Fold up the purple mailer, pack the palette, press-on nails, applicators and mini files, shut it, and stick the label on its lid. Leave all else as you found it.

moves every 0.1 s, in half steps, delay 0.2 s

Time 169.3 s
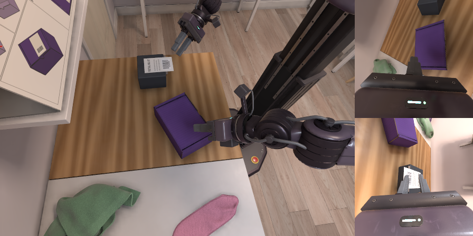C563 R505637391442548434449416484026e519541463 L519627306436570531575551542000e636565265

R525514496490506519500e557558483 L473480505511486469500
L477482503510488472500
L485488501507492480500
R499502498 L492494502504496491500
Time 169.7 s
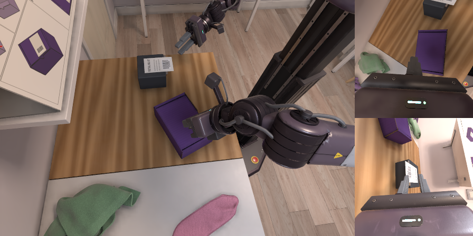C563 R508640396432528432466406496026e531555459 L511623308451581531579528554000e620572267

L501498502501498497500
hold
R504498500
hold
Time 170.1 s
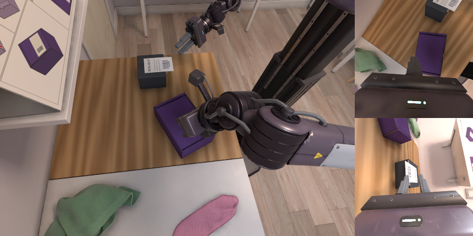C563 R508640396431528433466406496026e531555459 L509622308457585532579518558000e611574268

hold
hold
L500498500
hold
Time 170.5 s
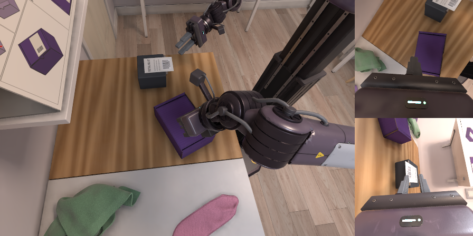C563 R508640396431528433466406496026e531555459 L509622308457585532579518558000e612574268

hold
hold
R489530483e518520491
R475558470500502500500e535538481
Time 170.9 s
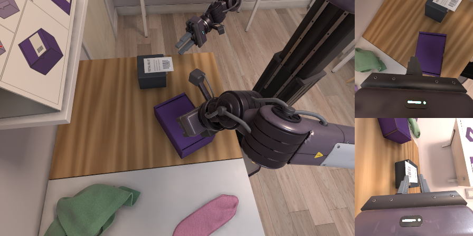C563 R508640396431528433466406496026e531555459 L509621308457585532579518558000e611574268

R469544469e527530483
R471518472e512510493
R481504478e503500501
R492496489e500496504
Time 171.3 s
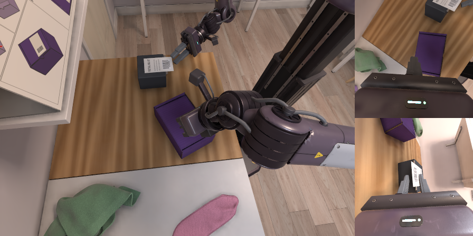C563 R503649390431527433466406496026e536561456 L509621308457585532579518558000e611574268

hold
hold
hold
R502500499500500500474
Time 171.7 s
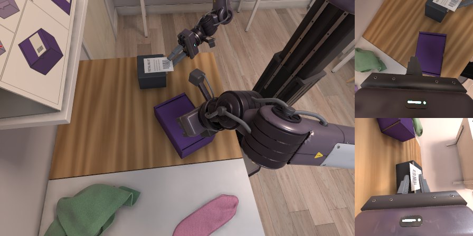C563 R500649388431528433466406496026e537560457 L509621308457585532579518558000e611574268

hold
R502498499
hold
R503498501
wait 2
